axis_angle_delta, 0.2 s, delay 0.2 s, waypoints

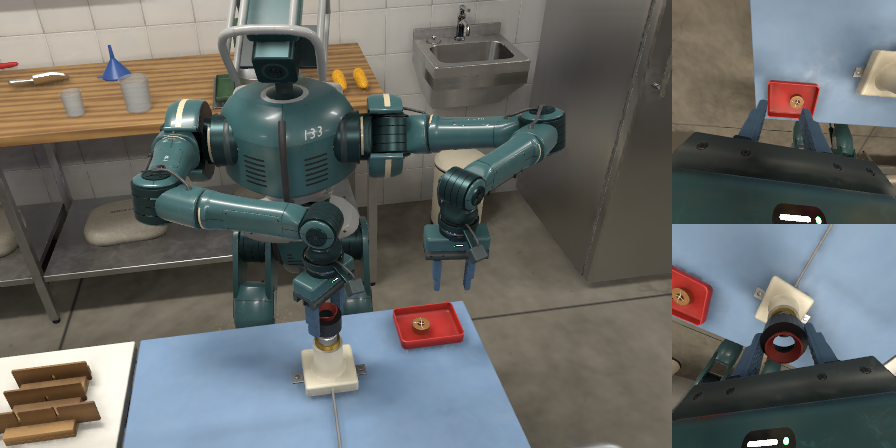R 446 86 148, 0 -1 -100, 78 -63 1, 55. L 376 321 170, -1 0 -100, 0 -100 0, 45. Base. Camera 1238 136 919, -82 -3 -58, -1 100 -3

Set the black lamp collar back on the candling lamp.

right position: 0.0 0.0 -2.8; rotation: 0.18 -0.32 -0.93 0.8; gripper: 4.5
left position: 0.1 0.0 0.1; rotation: -0.19 -0.98 0.07 0.6
base: -0.1 0.0 0.0
